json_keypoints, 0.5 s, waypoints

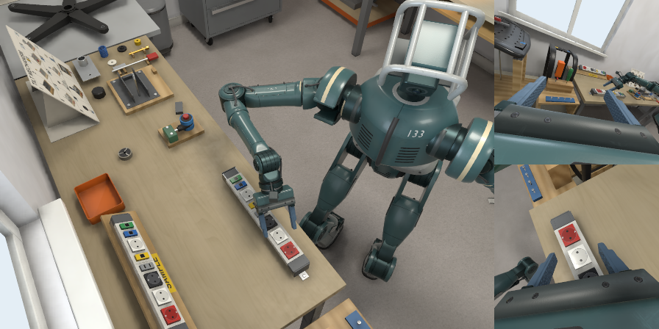R 462 -157 841, 38 47 -80, 78 -63 0, 78. L 352 438 1037, 71 -70 -7, -69 -71 15, 110. Base. Camera 993 108 1893, -51 -36 -78, -56 83 -2
{"right": {"points": [416.2, -213.4, 936.3, 424.1, -126.3, 840.6, 500.4, -187.9, 841.1]}, "left": {"points": [266.4, 522.3, 1045.1, 306.8, 392.0, 1046.6, 396.2, 484.3, 1026.9]}, "base": [0.0, 0.0, 0.000]}

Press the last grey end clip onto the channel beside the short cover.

{"right": {"points": [308.1, -364.1, 949.8, 361.6, -289.0, 858.7, 399.5, -379.4, 859.1]}, "left": {"points": [266.3, 522.2, 1045.0, 306.8, 391.9, 1046.5, 396.2, 484.2, 1026.8]}, "base": [0.1, 0.1, 0.000]}
